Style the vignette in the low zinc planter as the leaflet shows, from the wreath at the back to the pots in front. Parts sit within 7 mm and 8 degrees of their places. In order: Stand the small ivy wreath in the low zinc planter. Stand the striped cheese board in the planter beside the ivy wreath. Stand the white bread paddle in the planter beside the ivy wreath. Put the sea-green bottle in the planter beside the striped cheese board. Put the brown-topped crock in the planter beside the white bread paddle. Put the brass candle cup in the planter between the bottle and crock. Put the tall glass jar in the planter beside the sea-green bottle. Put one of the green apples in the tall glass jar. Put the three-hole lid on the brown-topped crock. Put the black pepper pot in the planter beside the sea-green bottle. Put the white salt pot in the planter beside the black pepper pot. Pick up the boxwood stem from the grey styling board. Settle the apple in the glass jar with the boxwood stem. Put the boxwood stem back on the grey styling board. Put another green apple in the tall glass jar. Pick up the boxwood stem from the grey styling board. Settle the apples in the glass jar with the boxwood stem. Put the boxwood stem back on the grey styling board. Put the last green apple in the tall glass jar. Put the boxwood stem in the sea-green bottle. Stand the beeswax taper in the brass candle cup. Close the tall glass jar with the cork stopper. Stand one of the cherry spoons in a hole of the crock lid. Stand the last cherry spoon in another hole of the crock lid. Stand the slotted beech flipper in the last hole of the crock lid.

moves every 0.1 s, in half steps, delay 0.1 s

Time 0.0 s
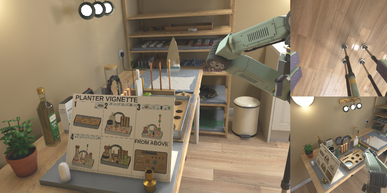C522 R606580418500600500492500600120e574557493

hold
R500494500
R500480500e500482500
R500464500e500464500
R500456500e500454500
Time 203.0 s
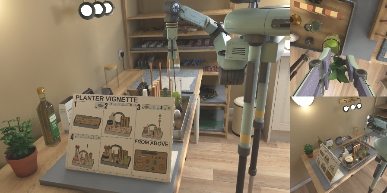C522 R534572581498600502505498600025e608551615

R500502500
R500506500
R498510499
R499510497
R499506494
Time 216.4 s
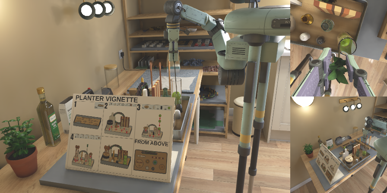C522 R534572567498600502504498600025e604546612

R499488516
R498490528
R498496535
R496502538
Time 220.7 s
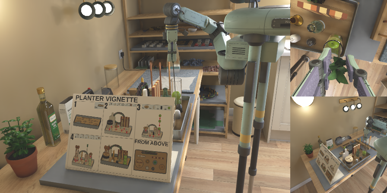C522 R533574577497600503504497600025e607551615

hold
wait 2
R500498500
R501496498
R501496498
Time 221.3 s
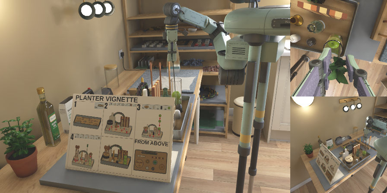C522 R533574577498600503504497600025e607551615

R499494497
hold
R499496497
R501496498
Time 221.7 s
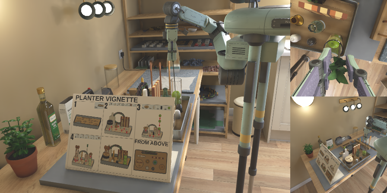C522 R533573577498600503504497600025e607550614

hold
R500500500
hold
hold
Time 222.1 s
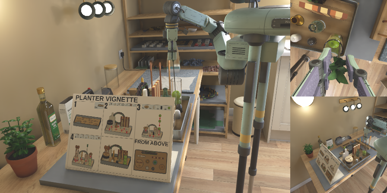C522 R533572577497600503504497600025e607550614

hold
hold
R500504500
R500506500
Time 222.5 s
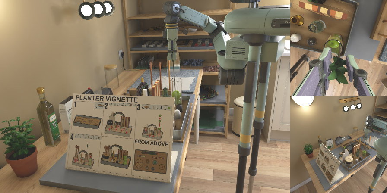C522 R533573577497600503504497600025e607550614

R499508502
R499508502
R502508501
R502508501
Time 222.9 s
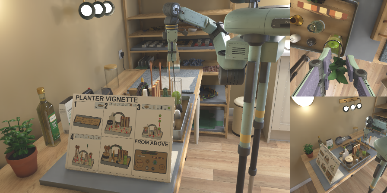C522 R533574577498600503504497600025e607551615

R500508500
R500508500
R500508500
R499506502
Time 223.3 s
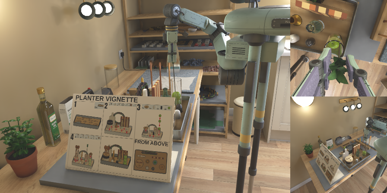C522 R533576577498600503504497600025e607552615

R500506500
R498506499
hold
hold
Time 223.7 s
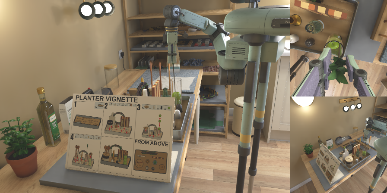C522 R533577578498600503504497600025e607552615

hold
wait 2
R501500503
R500498507
R501488506
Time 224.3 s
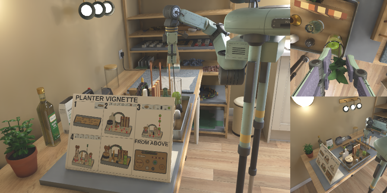C522 R533577578498600503504497600025e607553615

R499476502
R501470496e498478489
R500472493
R501480488
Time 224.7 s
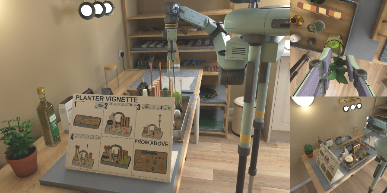C522 R533572578498600502505498600025e607551615

R501490484
R501500488
R501504496
R500506500
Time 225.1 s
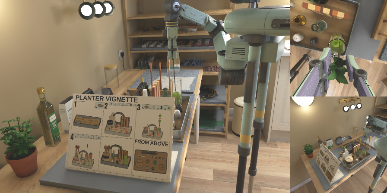C522 R533571575498600502504498600025e606548613

R501506503
R501506503
R499506504
hold
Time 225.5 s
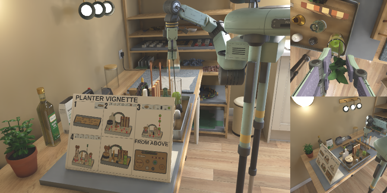C522 R533571576498600503505497600025e606549614

hold
hold
hold
hold
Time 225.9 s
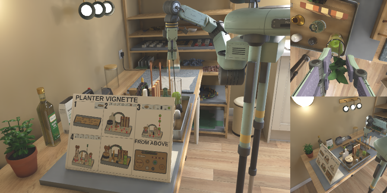C522 R533572576498600503504497600025e606549614

R499498502
R499496504
R501498510
R499504512
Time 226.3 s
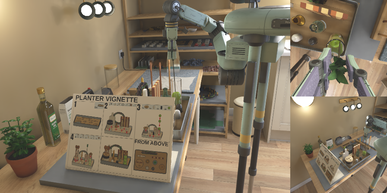C522 R533571577498600502505498600025e606549614

R499512509
R499520504
R499524502
R500522500
